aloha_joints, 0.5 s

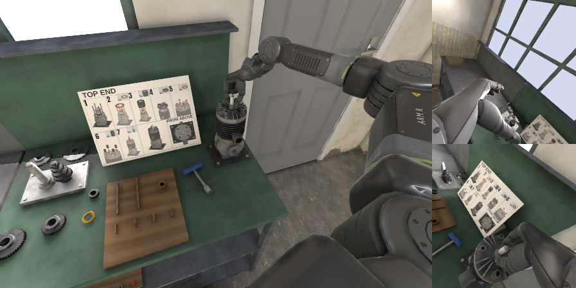R joints 94 69 -97 77 106 -52 -9, 536 -432 1060, -5 15 -99, 97 25 -1, 9, tips 16 29 125, 16 60 126, 6 45 62, -10 43 56, -22 42 50. L joints 75 117 -16 131 103 -66 107, 281 350 1432, 71 -55 -44, -63 -78 -3, 96, tips 15 12 123, 21 -106 124, 4 -106 125, -13 -107 122, -28 -104 102. Torso joints 377. Base. Head -34 45. Camera 58 -46 1471, 58 -39 -71, -55 -83 0
[1.315, 2.036, -0.273, 2.295, 1.795, -1.152, 1.868, 1.00, 0.015, 0.012, 0.123, 0.021, -0.106, 0.124, 0.004, -0.106, 0.125, -0.013, -0.107, 0.122, -0.028, -0.104, 0.102, 1.649, 1.202, -1.699, 1.340, 1.856, -0.912, -0.155, 0.09, 0.016, 0.029, 0.125, 0.016, 0.060, 0.126, 0.006, 0.045, 0.062, -0.010, 0.043, 0.056, -0.022, 0.042, 0.050, 0.377, 0.000, 0.000, 0.000, -0.587, 0.791]

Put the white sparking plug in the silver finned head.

[1.316, 2.036, -0.273, 2.295, 1.796, -1.152, 1.867, 1.00, 0.015, 0.012, 0.123, 0.021, -0.106, 0.124, 0.004, -0.106, 0.125, -0.013, -0.107, 0.122, -0.028, -0.104, 0.102, 1.649, 1.203, -1.700, 1.342, 1.855, -0.913, -0.154, 0.19, 0.016, 0.022, 0.125, 0.015, 0.070, 0.125, 0.006, 0.044, 0.066, -0.010, 0.041, 0.059, -0.022, 0.041, 0.053, 0.377, 0.000, 0.000, 0.000, -0.586, 0.791]
